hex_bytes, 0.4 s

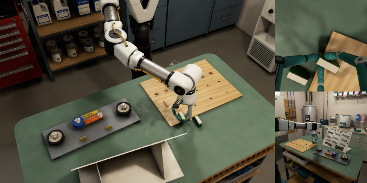R 200 1033 779, 0 100 0, -30 0 95, 16, tips 0 -14 199, 13 6 199, -14 7 200. Base. Camera 1066, -2 73 68, 100 2 0

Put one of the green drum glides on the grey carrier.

86880A5767FD7FE95BFDA8008008007F58167F880580C7F8800800800
